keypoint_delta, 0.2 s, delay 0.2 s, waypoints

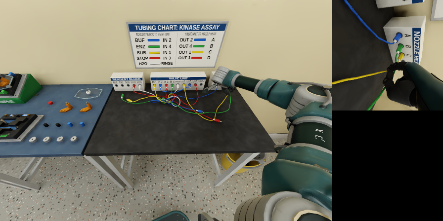R 394 468 567, 68 69 -23, 14 18 97, 0, tips 33 78 94, 29 110 121, 5 40 64, -10 37 59, -22 37 54. Base. Head -20 46. Camera 535, 0 72 69, 100 0 0

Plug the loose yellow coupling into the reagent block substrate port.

R501498497501499497501500496t500500501i499499500m500500500r500500501l501500501 B500501501
